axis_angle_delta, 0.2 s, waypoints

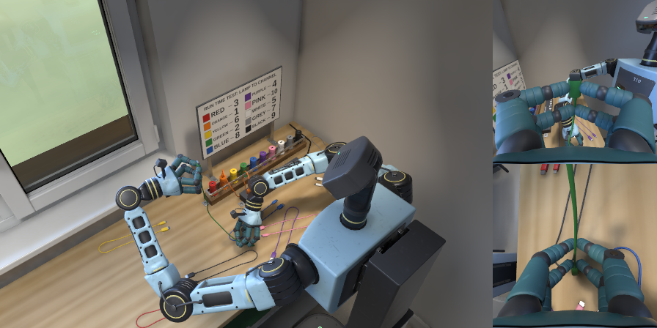R 397 97 40, -26 53 -81, 95 -1 -31, 0, tips 19 -4 132, 19 9 132, -19 9 131, -19 -10 131. L 435 207 466, -18 -98 0, -98 18 0, 10, tips 19 13 108, 19 -13 108, -19 -7 109, -19 7 109. Base. Camera -286 624 1294, 56 -44 -70, -64 -77 -2

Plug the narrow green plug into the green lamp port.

right position: 0.0 0.0 0.0; thumb: 0.0 0.4 -0.2; index: 0.0 -0.5 -0.2; middle: 0.0 -0.5 -0.2; ring: 0.0 0.5 -0.2
left position: 0.0 0.0 0.0; rotation: 0.97 -0.26 0.01 0.1; gripper: 0.0; thumb: 0.0 -0.1 -0.1; index: 0.0 0.3 -0.2; middle: 0.0 0.5 -0.3; ring: 0.0 -0.5 -0.3
base: 0.0 0.0 0.0
